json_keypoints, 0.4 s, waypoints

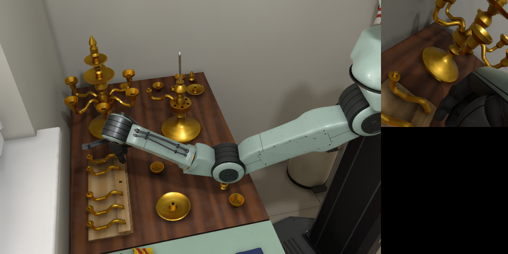R 659 -398 91, -6 1 -100, -23 -97 0, 23, tips 19 35 148, 31 77 150, 8 77 150, -13 48 79. Base. Camera 818 476 1009, -32 -66 -68, -90 43 0
{"arm": {"points": [665.8, -399.5, 211.1, 663.7, -376.6, 91.3, 653.7, -418.9, 91.3], "thumb": [19.1, 34.8, 148.4], "index": [30.5, 77.3, 150.2], "middle": [7.9, 77.5, 150.3], "ring": [-13.5, 48.0, 79.3]}, "base": [0.0, 0.0, 0.000]}

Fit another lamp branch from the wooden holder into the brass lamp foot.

{"arm": {"points": [665.9, -399.7, 192.1, 663.8, -376.5, 72.4, 653.7, -419.3, 72.3], "thumb": [19.2, 33.9, 148.5], "index": [30.5, 77.6, 150.3], "ring": [-13.5, 48.0, 78.8]}, "base": [0.1, 0.0, 0.000]}
